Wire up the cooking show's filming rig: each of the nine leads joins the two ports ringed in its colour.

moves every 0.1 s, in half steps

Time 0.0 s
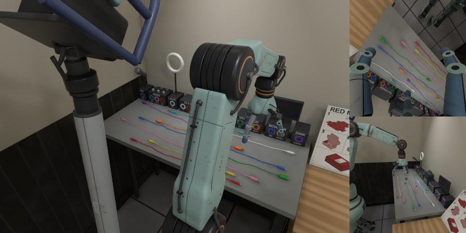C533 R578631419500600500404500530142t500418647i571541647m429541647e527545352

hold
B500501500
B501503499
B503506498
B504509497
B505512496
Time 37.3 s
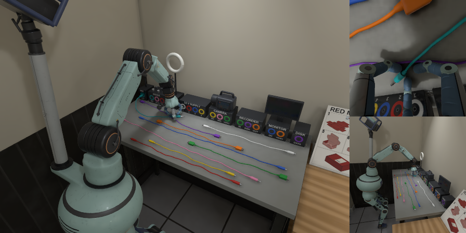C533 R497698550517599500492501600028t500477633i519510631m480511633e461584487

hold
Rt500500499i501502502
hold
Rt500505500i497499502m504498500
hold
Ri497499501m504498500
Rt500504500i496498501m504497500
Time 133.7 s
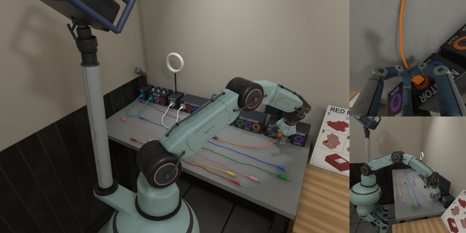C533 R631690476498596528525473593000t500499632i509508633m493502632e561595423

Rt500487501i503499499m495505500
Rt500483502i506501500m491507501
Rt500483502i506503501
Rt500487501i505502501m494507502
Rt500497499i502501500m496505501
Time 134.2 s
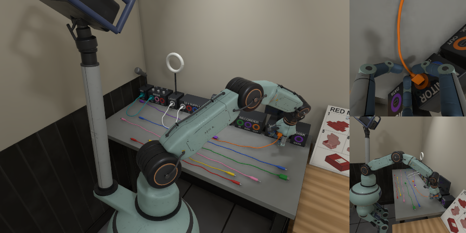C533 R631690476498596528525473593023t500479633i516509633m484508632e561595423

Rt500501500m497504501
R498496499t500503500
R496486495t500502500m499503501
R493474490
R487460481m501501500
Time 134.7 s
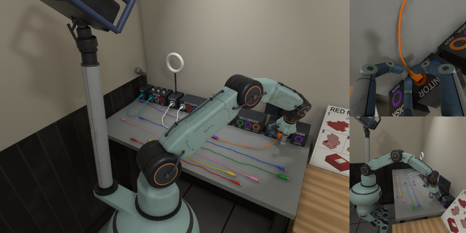C533 R630686474498596528525473593023t500481633i516509632m482511633e560592422

R483452473m502498500
R482450467
R482458470500500500500
R485470479
R491482489
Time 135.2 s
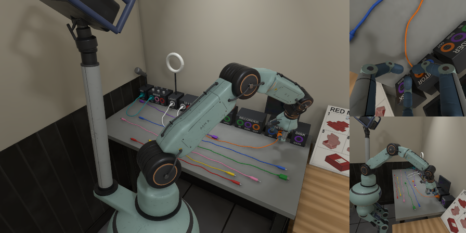C533 R626675467499596529525473593021t500481633i516509632m484509633e554580418

R496490492
R498496496
hold
R500498500
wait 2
R499500502 B500499500
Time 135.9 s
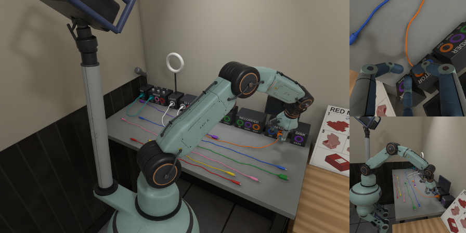C533 R625674466498596528525473593021t500481633i516509632m484509633e554579417

R495500504 B500497500
R491500506 B500495500
R489500509 B500492500
R485500511 B499489500
R482502512 B499488500
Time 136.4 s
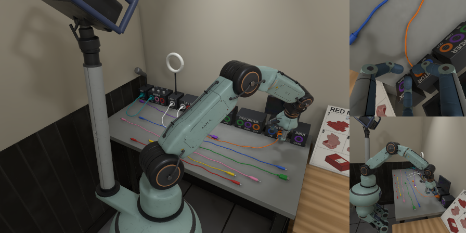C533 R625674466498596528525473593021t500481633i516509632m484509633e555577416

R478502514 B500487500
R476500517 B500486500
R478500516 B499485500
R478500514 B499486500
R479500512 B500487500
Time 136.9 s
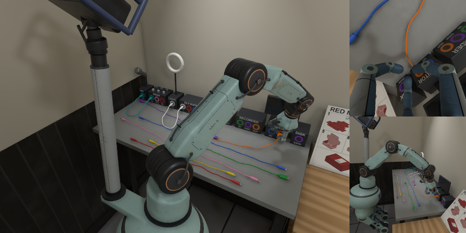C533 R625674466498596528525473593021t500481633i516509632m484509633e558575413

R483498513 B500489500
R485500511 B500490500
R487500508 B499493500
R492500504 B499496500
hold
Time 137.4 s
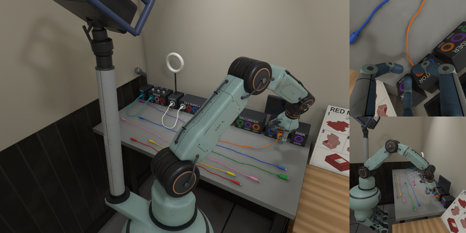C533 R626674466498596529525473593021t500481633i516509632m484509633e560573412

hold
hold
hold
R496500502500496500500t500494500i505503500m495503500
R492500504500492497500
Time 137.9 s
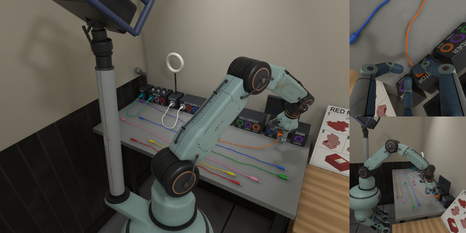C533 R625674466498596528523473593023t500480633i517510632m483510633e560573412

R484500508499486494500
R476500510497480493500
R471498513497472493500
R464500516497466493500
R463500517497466490500
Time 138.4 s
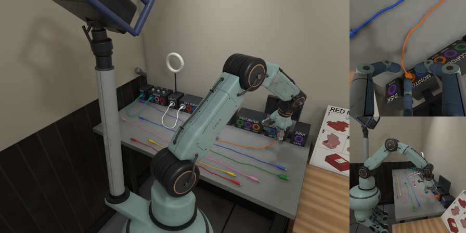C533 R618674469498596526501474596033t500475633i521512632m479512633e556571413

R460500518497466490500
R461500516497464490500
R461502516496464492500
R463500517497466493500
R462500519497464493500
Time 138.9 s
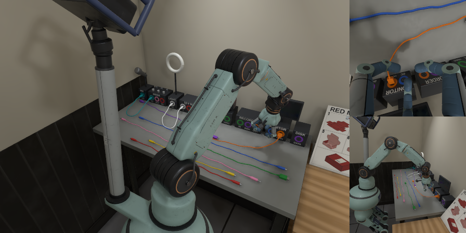C533 R607674474498597523467478592033t500475633i521512632m479512633e550567416

R463500517497466493500
R461500516497466493500
R464500516497466493500
R461500516497464493500
R461500516497464493500
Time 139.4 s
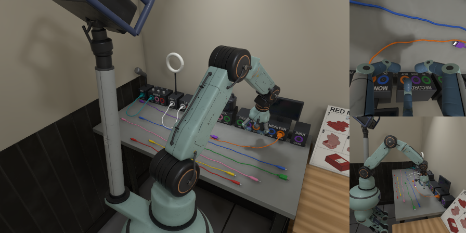C533 R597675478498598520437483576033t500475633i521512632m479512633e545565418

R463500517497464493500
R462500519497464493500
R463500517497464493500
R461500516496464495500
R461502516496466495500
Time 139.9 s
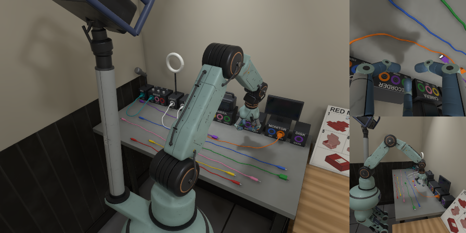C533 R586675483498599516414490550033t500475633i521512632m479512633e540564420

R463502517498466496500
R463500517498464496500
R461500516498464496500
R461500516498464496500
R463500517496464495500
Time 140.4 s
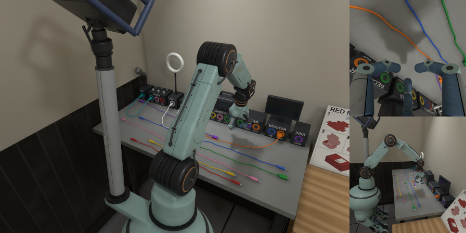C533 R576675487497599513402495518033t500475633i521512632m479512633e535563422

R463500517498466496500
R462500519498464496500
R461500516498464496500
R460500518498464496500
R463500517497464498500
